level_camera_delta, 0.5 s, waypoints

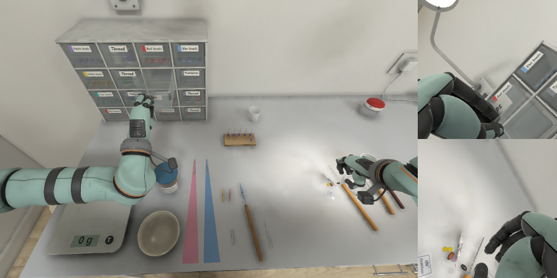R 389 448 237, 17 99 1, -8 0 100, 7, tips 14 25 91, 15 53 91, 5 37 63. L -149 291 362, -4 28 96, 1 96 -28, 1, tips 12 -32 104, 16 -46 105, 4 -46 105. Camera 482, 1 76 65, 100 -1 0

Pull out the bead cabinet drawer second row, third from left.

R505534499500500499501t500500500i500501500m500500500 L500501491500500500517t500507500i501490500m500491500
